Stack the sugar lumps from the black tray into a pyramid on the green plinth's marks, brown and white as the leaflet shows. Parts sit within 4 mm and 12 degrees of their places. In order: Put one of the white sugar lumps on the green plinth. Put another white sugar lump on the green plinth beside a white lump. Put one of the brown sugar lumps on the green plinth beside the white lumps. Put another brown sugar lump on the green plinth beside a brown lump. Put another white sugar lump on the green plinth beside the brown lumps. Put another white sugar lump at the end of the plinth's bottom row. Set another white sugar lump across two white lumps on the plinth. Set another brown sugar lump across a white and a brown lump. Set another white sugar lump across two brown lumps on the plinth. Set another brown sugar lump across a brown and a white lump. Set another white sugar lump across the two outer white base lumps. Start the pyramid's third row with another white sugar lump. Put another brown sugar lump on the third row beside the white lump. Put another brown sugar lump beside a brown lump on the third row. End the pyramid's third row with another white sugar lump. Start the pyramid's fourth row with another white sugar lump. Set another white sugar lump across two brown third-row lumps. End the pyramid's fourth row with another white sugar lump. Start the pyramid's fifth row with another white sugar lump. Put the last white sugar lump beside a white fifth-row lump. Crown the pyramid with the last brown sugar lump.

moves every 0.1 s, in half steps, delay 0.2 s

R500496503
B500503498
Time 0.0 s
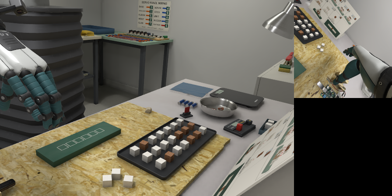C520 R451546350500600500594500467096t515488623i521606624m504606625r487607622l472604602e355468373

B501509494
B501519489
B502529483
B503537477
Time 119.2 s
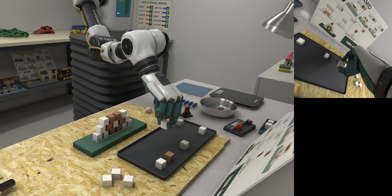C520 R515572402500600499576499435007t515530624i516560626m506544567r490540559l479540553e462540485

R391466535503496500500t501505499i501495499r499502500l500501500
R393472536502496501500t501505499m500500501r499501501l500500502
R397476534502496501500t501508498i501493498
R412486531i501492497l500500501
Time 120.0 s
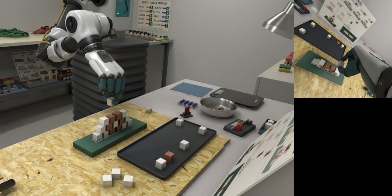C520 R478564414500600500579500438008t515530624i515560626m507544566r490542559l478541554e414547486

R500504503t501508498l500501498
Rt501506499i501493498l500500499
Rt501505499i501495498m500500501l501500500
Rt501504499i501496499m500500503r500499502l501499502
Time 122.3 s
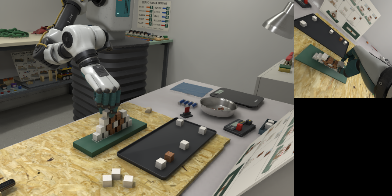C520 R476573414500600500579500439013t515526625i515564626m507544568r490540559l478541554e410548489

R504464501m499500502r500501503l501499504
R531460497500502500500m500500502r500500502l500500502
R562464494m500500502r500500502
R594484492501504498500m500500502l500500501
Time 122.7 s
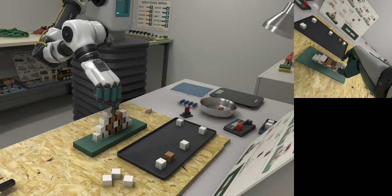C520 R477569414500600499579500439016t515526625i515569626m506544571r490541564l479539558e410547487

R607504489500504500500m500500502r500500501
R611522490500504500500m500500502
R610526492499504502500
R610530492499504502500
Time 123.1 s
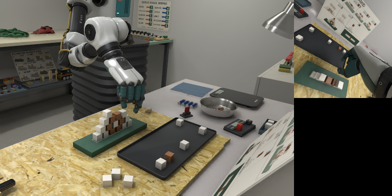C520 R495567411500600500578500437015t515526625i516568626m506544573r490541565l478539560e433550487

R609530491497506500500
R604532490498506499500
R599536490
R582536492498504499500
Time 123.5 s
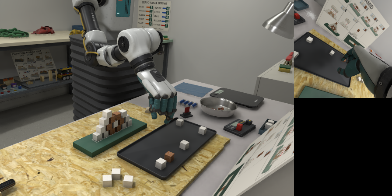C520 R517574409500600501576501435015t515526625i516568626m506544574r490541566l478539560e457547490

R561538495
R534532497
R514526499
R502514501
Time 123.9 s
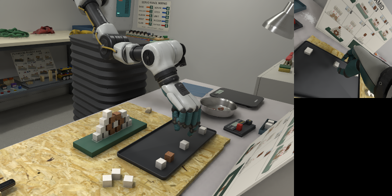C520 R533582407500600501575501433015t515526625i516568626m506544574r490541566l478539560e471538490

hold
hold
R500496503
hold
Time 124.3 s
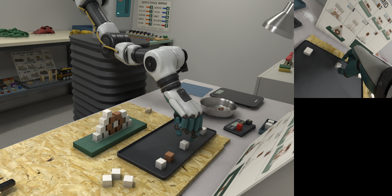C520 R534585407501600500574500433015t515526625i516568626m506544574r490541566l478539560e473537490

R500502503
R499514502499500502500
R499524502
R499526502499502502500
R500518503
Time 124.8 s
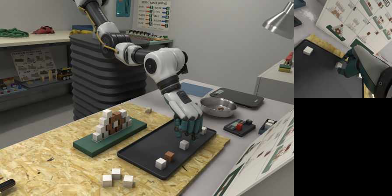C520 R534587407500600500574500433015t515526625i516568626m506544574r490541566l478539560e473537490

hold
hold
hold
hold
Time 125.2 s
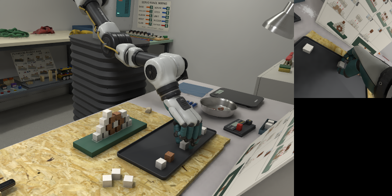C520 R534591407500600500574500432015t515526625i516568626m506544574r490541566l478539560e474537490

R499498502t500506500i500493500
hold
Rt500506500
R499496504t500505499i500494499
Rt500508498i501490497m500500498r500500498l500500498
R499494504i501491497m500500497r500500497l501500497
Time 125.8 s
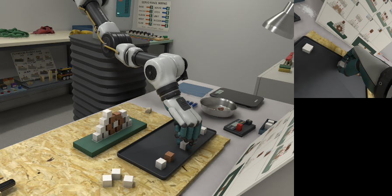C520 R534591407500600500574500432008t515530625i515563626m506544574r490541566l478539560e474536490

R500480503t500505498i501493498
R497460503t501504499i501496499m500500497r500500497l501501497
R485434506500498500500i501497499m500500497
R468416510500496500500t501506499i501495499
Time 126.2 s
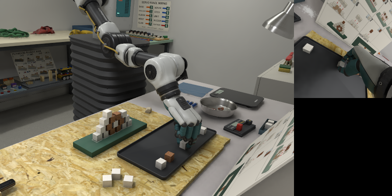C520 R534590407500600500574500432007t515531625i515561626m506544571r490541563l479539557e473537490

R440416516500496500500t500507498m500500498r500501498
R417426522500496500500i500494498m500500498l500500499
R399446526502494501500t500506498
R392456528503494500500t500504499i500495498
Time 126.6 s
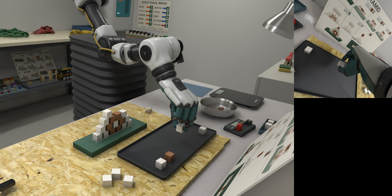C520 R528576408500600499575499434007t515531625i516562626m507544569r490541561l479540555e468541491

R388466527503494500500t501507498i501493498
R386468528t501511497i502490497m500500499r499501499l500501499
R389472528502496501500t501512497i502489497m500500497r499501498l500501498
R395476527502494501500r499501497
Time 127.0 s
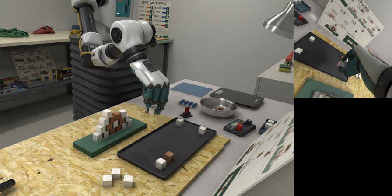C520 R507567413500600499577499436007t515531624i515561625m507544567r490541560l479540554e449550490

R410488525m500500497l500501498
R429500520i501488496m500501498r500501498
R457512514t501510497i501489496
R481516508i501490497l500500499
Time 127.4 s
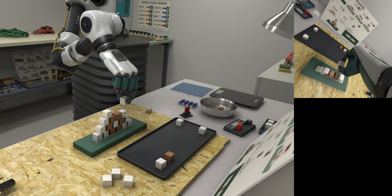C520 R486563418500600499579500439006t515532624i516561626m507544564r490542557l478541552e423550488

R495510503t501509497
Rt502511497i502490497
Rt501511497i502489496
Ri502488496
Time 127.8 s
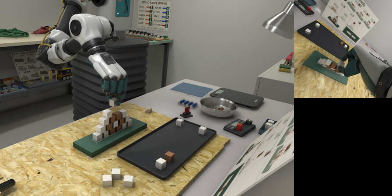C520 R480566419500600500579500439007t515532624i515561626m507545563r490543556l478542551e413549489

hold
R500502503500498500500
R499512504
R499522504
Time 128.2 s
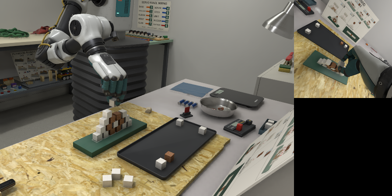C520 R480566419500600500579500439007t515531624i516561625m507545563r490543556l478542551e413549489

R499526504
R502524504
R502516504
R500508503
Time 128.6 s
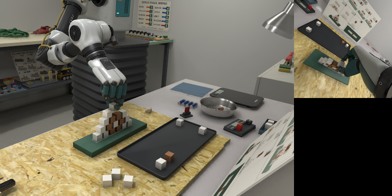C520 R480570419500600500580500439007t515531624i516561625m507545563r490543556l478542551e412550490

hold
hold
hold
Rt501506499i501494499
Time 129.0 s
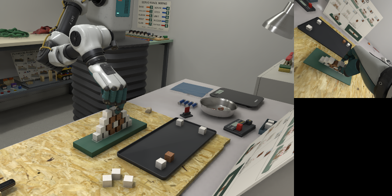C520 R480573420500600500580500439007t515531624i516561625m507545563r490543556l478542551e412551491

Rt501500500i500499500
R500494503t500498500i500502500
Rt500496500i500504500
R500494503t500496500
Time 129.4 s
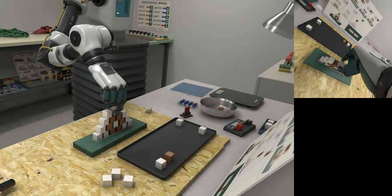C520 R480573420500600500580500439008t515531624i516562626m507545563r490543556l478542551e412551491

R500488503i500503500
R500474503i500502500m500498503r500498503l501498504
R506462505m500499506r500499503l500499503
R534458518498498499500r500498507l501498506
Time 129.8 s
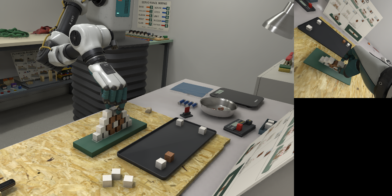C520 R480573420500600500580500439014t515527624i516565626m507545563r490543556l478542551e412551491

R567466532m500501505r500500504l500500503
R591486544500498500500m499501504r500500504l500500503
R604508549m500500502r500500502l500500502
R606524551500498500500i499501500m500500502r500500502
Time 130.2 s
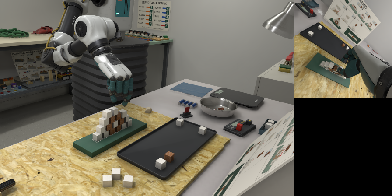C520 R486566422501600500580499440015t515526624i516567626m507544569r490541562l478540556e420552491

R606528551499496502500m500500502r500500502
R603528551r500500502l501500501
R602528550r500499501
R598532547500498500500m500499501r500499501
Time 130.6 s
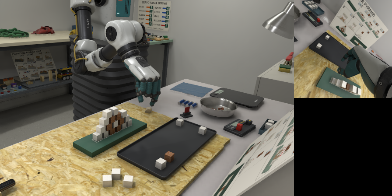C520 R507570432500600500581500441015t515526624i515568626m507544572r490541564l478539558e446559502

R593534545l500500501
R578538538498498499500m500499501
R558536530498498499500m500500501
R534530518
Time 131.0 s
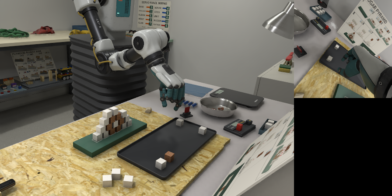C520 R527577441500600501582501442015t515526624i515568626m506544573r490540566l479540559e465558514

R515524510
R502514504
hold
hold
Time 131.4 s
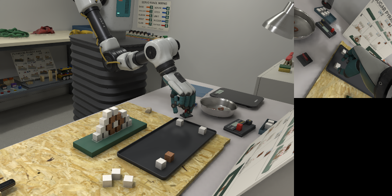C520 R535584445500600500582500443015t515526624i515568626m506543574r490540566l478539560e470557518

hold
R502510501
R500524500
R499530502
R499524502499502502500
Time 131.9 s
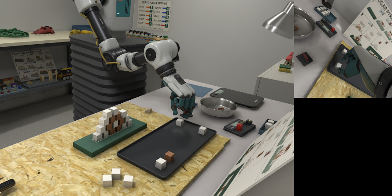C520 R535585445500600500582500443015t515526624i515568626m506543574r490540566l478539560e470558519

R500512503
hold
hold
R500498503t500505500i501494500
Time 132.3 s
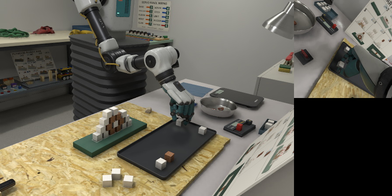C520 R535591444499600500582500442015t515526624i515568626m506544574r490540566l478539560e469558519

hold
Rt500505500i501493500
Rt500501499i500497499
Rt500505498i500494498m500500499r500500499l501500499
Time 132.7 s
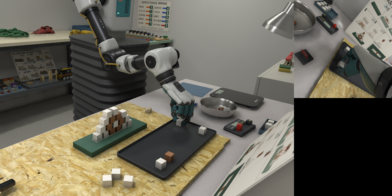C520 R535591444499600500582500442009t515530625i516563626m506544574r490540566l478539560e469559520

R500494503t500510497i501490497m500500497r500500497l501500497
R500480503t501512497i502489497
R497462500i502490497m500500497r500500497
R485434496m500500497r500500497l500500498
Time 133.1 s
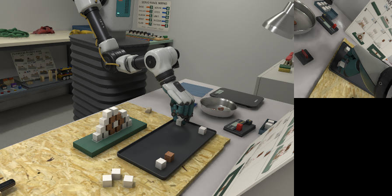C520 R535591445499600500582500442007t515531624i516561625m506544573r490540564l479540558e469559520

R469418490m500500497l500500498
R444416480501502498500m500500497r500500497l501500498
R420428471i501490497m500500497r500500497l501501498
R403444464500502500500
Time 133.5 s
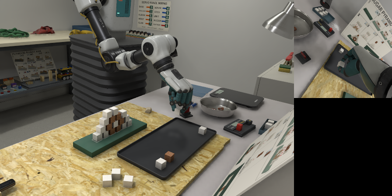C520 R531578443500600499582500442006t515531624i516561625m507544569r490540561l479540555e469558517

R397458462500502500500m500500497r500501497l500500498
R395466461m500500497l500500498
R395468461500502500500
R397470462500502500500
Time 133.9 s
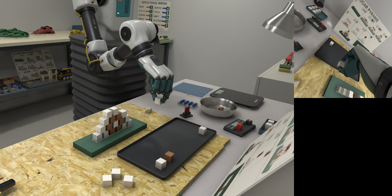C520 R512568435500600500581499441006t515531624i516561625m507544566r490540558l479540553e456559507

R401478466m500501498r499501499l500501499
R416488470502502501500
R434500477
R460510485r500502499
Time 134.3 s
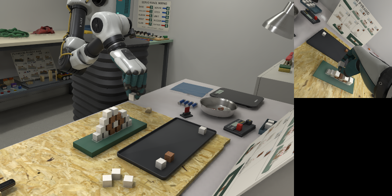C520 R492564428500600499580499440007t515531624i516561625m507545563r490541557l479541552e430556495

R481516495
R494512501
hold
hold
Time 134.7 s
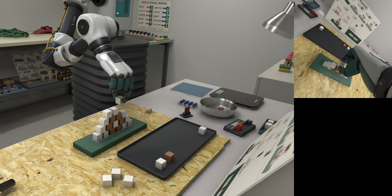C520 R484566425500600500580500440007t515531624i516561625m507545562r490543556l478541551e417552491

hold
R500506503
R500516503
R500524503
R500524503
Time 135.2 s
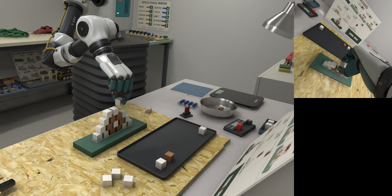C520 R484568425500600500580500439007t515531624i516561625m507545562r490543556l478541551e416553492

R502518501498500499500
R500512503
R500504503
hold
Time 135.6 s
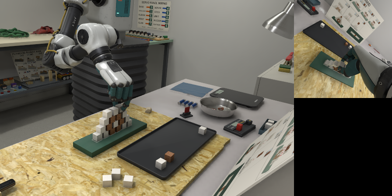C520 R484573424500600500580500439007t515531624i516561625m507545562r490543556l478541551e416554494

hold
Rt501505499i501495499
R500496503t501500500i500499500
Rt500498500i500502500
Rt500496500i500504500
R500494503
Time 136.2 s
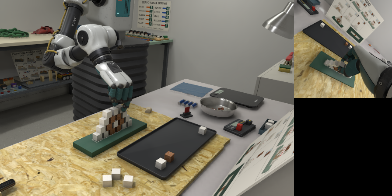C520 R484573425500600500580499439008t515531624i516562626m507545562r490543556l478541551e416554494

R500488503t500497500
R502476501t500499500i499503500m500499505r500498504l500500503
R506464502m500499506r500499503l500499503
R533458504r500498507l501498506
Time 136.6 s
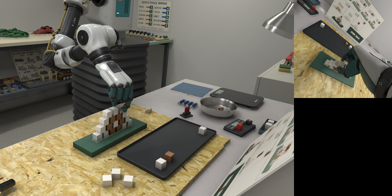C520 R484572425500600500580500439013t515527624i516565626m507545562r490543556l478541551e416554494

R565462509m500500503r500500504
R595480513m500500502r500500504l500500503
R608502513m500500502r500500502l500500502
R612516514500498500500m499500502r500500502l500500502
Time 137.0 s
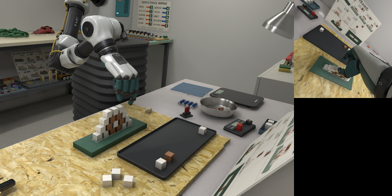C520 R490566425501600500580499439014t515527624i515568626m507544568r490541562l479539557e425555493

R608522513m499500502
R609524515499498502500m500500502r500500502
R611526513499498502500m500500502r500499501
R609524515m500500502r500499501
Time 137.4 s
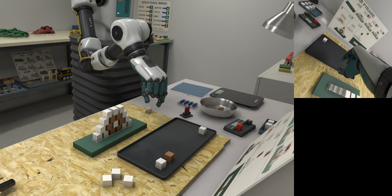C520 R512568427501600501580500440014t515527624i515568626m506544570r490541564l478539559e452556499

R608526513m500500502
R604528512498498499500m500500502
R595532510
R578534509
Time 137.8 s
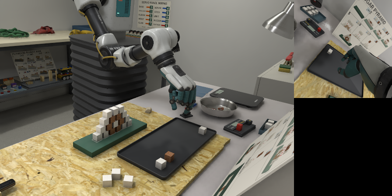C520 R534574430500600501581501441014t515527624i515568626m506543573r490540566l478539559e471550504

R558534508
R533530507
R513522503
R503510503
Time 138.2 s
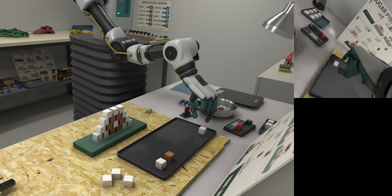C520 R550581431500600501581501442014t515527624i515568626m506543574r490540566l478539559e481543505

hold
R499498502
hold
hold
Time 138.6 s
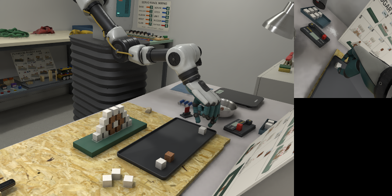C520 R552585431500600500581500442014t515527624i515568626m506543574r490540566l478539559e482543505

hold
R500508503
R500522503
R499528502
R499522502
R499510502
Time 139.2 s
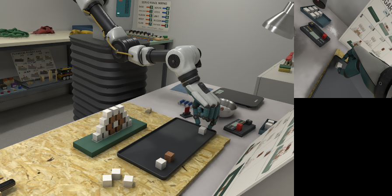C520 R552587431500600500581500442014t515527624i515568626m506543574r490540566l478539559e482543505

hold
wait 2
R500498503t500504501i500494500
hold
Rt500504500i501494500
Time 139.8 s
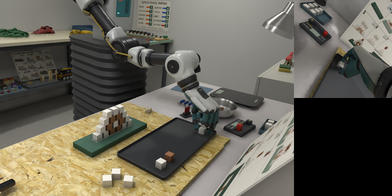C520 R552591431500600500581500442014t515527624i515568626m506543574r490540566l478539559e481543505

Ri501496499
Rt500507498i501492498m500500499r500500499
R500494503t500511497i501489497m500500497r500500497l501500497
R500480503t501513496i502488496
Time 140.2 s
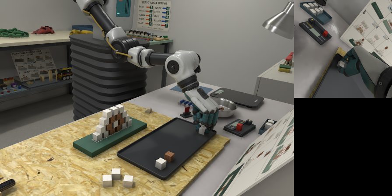C520 R552591431500600500581500442008t515530625i516563626m506543574r490540566l478539559e481543505

R497462503m500500497r500500497
R487436500m500500497r500500497l501500498
R471420497m500500497l500500498
R444418490m500500497r500500497l500500498
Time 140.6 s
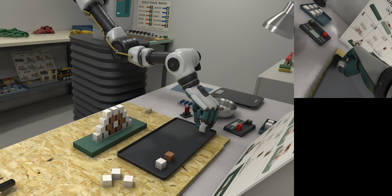C520 R552588431500600500581500442006t515531624i516561625m506543571r490540563l479539556e481543505

R418430487502502501500t502511497m500500497r500500497l500500498
R400446483
R394456481m500500497r500501497l500501498
R392466481
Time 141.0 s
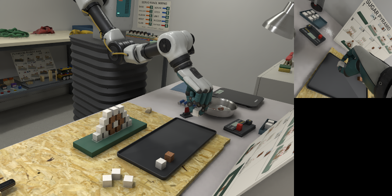C520 R542573429500600500581500441006t515532624i516561625m507544567r490540560l479539554e477546504

R392468481499502502500
R389468481i501489497m500501498r499501499l500501499
R389468481
R389468481
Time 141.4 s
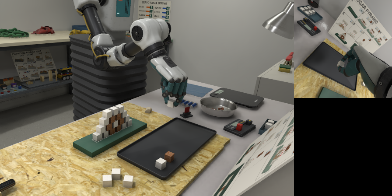C520 R521566425500600500580500440006t516531624i516561625m507544565r490541557l478540552e462552498

R392470481502502501500r500502499l500501499
R396472482
R400478483
R415488487
